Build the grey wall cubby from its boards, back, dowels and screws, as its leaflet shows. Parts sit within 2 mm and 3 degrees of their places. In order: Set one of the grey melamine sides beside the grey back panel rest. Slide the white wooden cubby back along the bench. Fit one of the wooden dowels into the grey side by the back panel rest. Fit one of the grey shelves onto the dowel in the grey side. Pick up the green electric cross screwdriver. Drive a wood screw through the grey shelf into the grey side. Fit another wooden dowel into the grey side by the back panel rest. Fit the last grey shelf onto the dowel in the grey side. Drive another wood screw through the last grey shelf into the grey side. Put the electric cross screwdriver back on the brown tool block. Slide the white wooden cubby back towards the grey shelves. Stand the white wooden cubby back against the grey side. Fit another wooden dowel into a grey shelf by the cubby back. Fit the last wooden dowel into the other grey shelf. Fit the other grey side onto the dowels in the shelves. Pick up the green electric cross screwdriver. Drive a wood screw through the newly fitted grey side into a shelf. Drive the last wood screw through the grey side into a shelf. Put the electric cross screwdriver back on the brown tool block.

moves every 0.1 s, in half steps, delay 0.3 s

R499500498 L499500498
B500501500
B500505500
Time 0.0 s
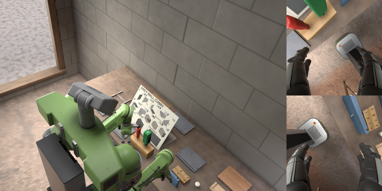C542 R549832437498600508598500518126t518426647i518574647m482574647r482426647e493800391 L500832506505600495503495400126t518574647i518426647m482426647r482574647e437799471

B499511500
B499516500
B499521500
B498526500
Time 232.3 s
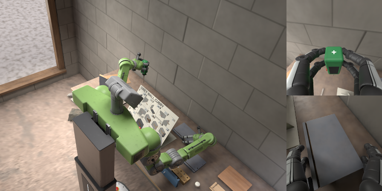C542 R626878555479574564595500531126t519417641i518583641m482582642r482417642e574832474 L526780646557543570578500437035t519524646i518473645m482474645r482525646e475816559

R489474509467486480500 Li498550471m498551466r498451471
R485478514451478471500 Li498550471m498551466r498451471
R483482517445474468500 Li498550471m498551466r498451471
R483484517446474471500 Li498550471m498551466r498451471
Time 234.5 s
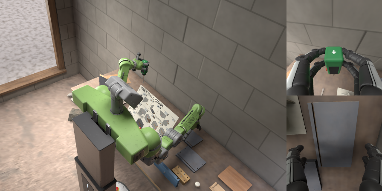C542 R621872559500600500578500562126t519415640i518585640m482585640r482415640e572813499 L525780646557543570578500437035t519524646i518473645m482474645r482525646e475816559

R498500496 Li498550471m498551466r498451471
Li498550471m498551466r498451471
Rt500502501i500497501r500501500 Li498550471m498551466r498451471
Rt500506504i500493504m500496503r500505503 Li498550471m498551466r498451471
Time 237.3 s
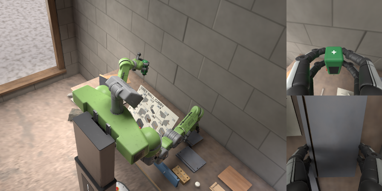C542 R621875559501600500578499562123t519429647i518568647m482568647r482429647e571815499 L526780647557543570578500437035t519524646i518473645m482474645r482525646e475816559

R552438410500502503500 Li498550471m499551466r498451471
R553438406 Li498550471m499551466r498451471
R546430413510514501500 Li498550471m499551466r498451471
R536420425521532500500 Li498550471m499551466r498451471
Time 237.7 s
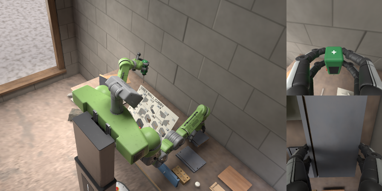C542 R629861547501600501578499562123t519429647i518568647m482568647r482429647e573811493 L525780646557543570578500437035t519524646i518473645m482474645r482525646e475816559

R521416439534552500500 Li498550471m499551466r498451471
R508420454545570500500 Li499550470m499551465r498451471
R498430469551578499500 Li499550470m499551465r498451471
R489442480550574501500 Li499550471m499551466r498451471
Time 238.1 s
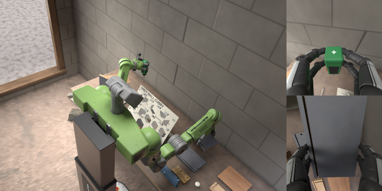C542 R638846530502599512588493547123t519429647i518568647m482568647r482429647e576807482 L526780646557543570578500437035t519524646i518473645m482474645r482525646e475816559

R483444486544566501500 Li499550471m499551466r498451471
R479440487540556500500 Li499550471m499551466r499451471
R475422489535550499500 Li499550471m499551466r499451471
R471402491531546501500 Li499550471m499551466r499451471
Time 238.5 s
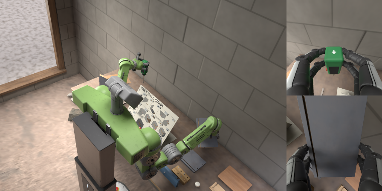C542 R638831525518589542598485489123t519429647i518568647m482568647r482429647e567810467 L526780646557543570578500437035t519524646i518473645m482474645r482525646e475816559

R468388494528542501500 Li499550471m499551466r499451471
R469384497526536501500 Li499550471m499551466r499451471
R476412497517524502500 Li499550471m499551466r499451471
R489460498507510501500 Li499550471m499551466r499451471
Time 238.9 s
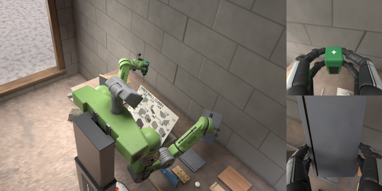C542 R633813524537576553586493450123t518429647i518568647m482568647r482429647e557813461 L526780646557543570578500437035t519524646i518473645m482474645r482525646e475816559

R498492499 Li499550471m499551466r499451471
Li499550471m499551466r499451471
Li499550471m499551466r499451471
R497492495 L497490495i499550471m499551466r499451471
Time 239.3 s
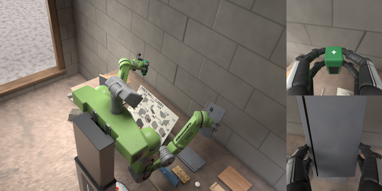C542 R629798524545571555577500437123t518429647i518568647m482568647r482429647e557812463 L526780646557543570578500437035t519524646i518473645m482474645r482525646e475816559

R497478495e506484502 L498478496i499550471m499551466r499451471e502482501
R498462496e506468502 L497462497i499550471m499551466r499451471e502466501
R498450499e505456504 L498448496i499550471m499551466r499451471e502454504
R497450497e503452503 L498448496i499550471m499551466r499451471e502452504
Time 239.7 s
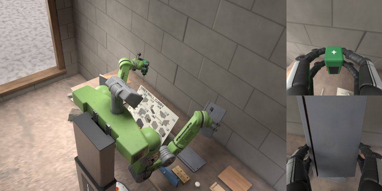C542 R629798524545571555578500437123t518429647i518568647m482568647r482429647e558811463 L526779646557543570578500437035t519524646i518473645m482474645r482525646e475816559

R497454497e502454501 L498452496i499550471m499551466r499451471e502456501
R498456496e502458501 L497454497i499550471m499551466r499451471e502458501
R498456496e502458501 L497456497i499550471m499551466r499451471e502458501
R498458496e502460501 L498458496i499550471m499551466r499451471e500460500
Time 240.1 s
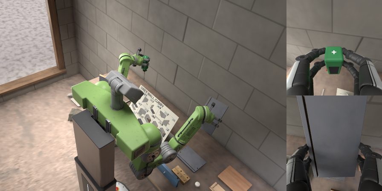C542 R629787524545571555578500437123t519429647i518568647m482568647r482429647e558803464 L526769646557543570578500437035t519524646i518473645m482474645r482525646e476807560

R498468496e500468500 L498468496i499550471m499551466r499451471e500468497
R498484496e498482499 L498482496i499550471m499551466r499451471e500482497
Li499550471m499551466r499451471
Li499550471m499551466r499451471
